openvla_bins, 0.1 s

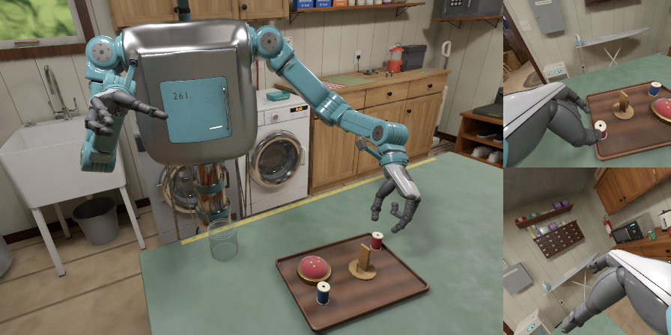R -208 -87 522, 83 42 -38, -52 28 -81, 96, tips 15 -12 123, 21 106 124, 4 106 125. L 316 128 677, -38 91 17, -50 -36 79, 23, tips 15 -20 124, 16 -73 125, 6 -43 74. Camera 511, -6 -89 -44

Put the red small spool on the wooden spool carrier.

128 128 128 128 128 128 255 128 128 128 128 128 128 128 128 128 126 136 130 128 128 128 68 128 128 128 128 128 128 128 128 128
